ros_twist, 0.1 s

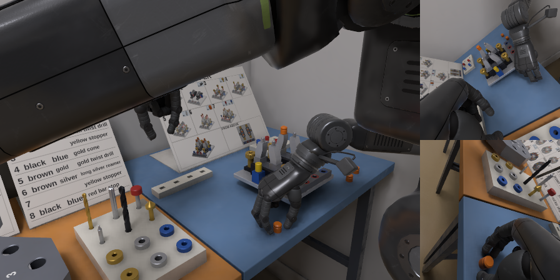R 278 54 16, 0 0 -100, 31 95 0, 26, tips 15 27 125, 24 67 125, 6 68 125, -10 40 66, -22 39 59. L 360 264 251, 0 1 -100, -26 96 0, 14, tips 15 -26 124, 15 -67 126, 6 -43 74, -10 -40 66, -21 -39 59. Base. Camera -147 421 425, 84 -42 -36, -46 -89 -4

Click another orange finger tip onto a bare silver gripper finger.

right_twist: {linear: {x: 0.000, y: 0.000, z: 0.000}, angular: {x: 0.00, y: 0.00, z: 0.00}}
right_gripper: {position: 0.023}
right_thumb: {thumb_x: -0.003, thumb_y: 0.029, thumb_z: 0.000}
right_index: {index_x: 0.000, index_y: -0.020, index_z: 0.000}
right_middle: {middle_x: 0.000, middle_y: -0.021, middle_z: 0.000}
right_ring: {ring_x: 0.000, ring_y: 0.000, ring_z: 0.000}
right_little: {little_x: 0.000, little_y: 0.000, little_z: 0.000}
left_twist: {linear: {x: 0.000, y: 0.000, z: 0.000}, angular: {x: 0.00, y: 0.00, z: 0.00}}
left_gripper: {position: 0.014}
left_thumb: {thumb_x: 0.000, thumb_y: 0.000, thumb_z: 0.000}
left_index: {index_x: 0.000, index_y: 0.000, index_z: 0.000}
left_middle: {middle_x: 0.000, middle_y: 0.000, middle_z: 0.000}
left_ring: {ring_x: 0.000, ring_y: 0.000, ring_z: 0.000}
left_little: {little_x: 0.000, little_y: 0.000, little_z: 0.000}
cmd_vel: {linear: {x: 0.000, y: 0.000}, angular: {z: 0.00}}
